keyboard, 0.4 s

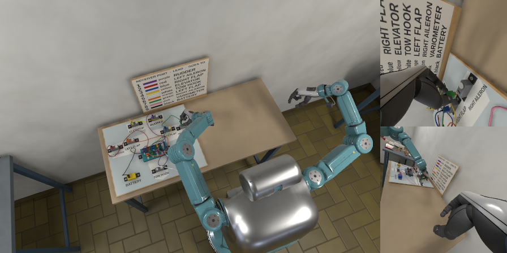R 534 1114 663, -28 95 -14, -85 -18 49, 15, tips 15 26 124, 15 68 126, 7 44 74. L -71 1275 633, -56 80 -22, 35 -1 -94, 4, tips 16 -34 125, 15 -60 126, 6 -45 63. Base. Camera 1356, -2 90 43, 100 2 0

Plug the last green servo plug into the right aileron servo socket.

L> d1 f9 w2 i1 e3 x4 thumb 0 1 0
